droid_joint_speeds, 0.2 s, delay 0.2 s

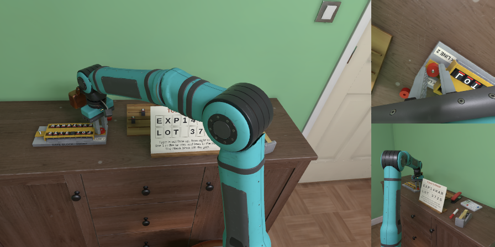R joints -48 12 98 0 70 -4, 530 519 37, 0 -1 -100, -78 62 0, 23. Camera -249 284 745, 76 -9 -64, -4 -99 9

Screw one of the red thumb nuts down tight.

[0.00, 0.00, 0.01, 0.00, -0.01, -1.95, 0.74]
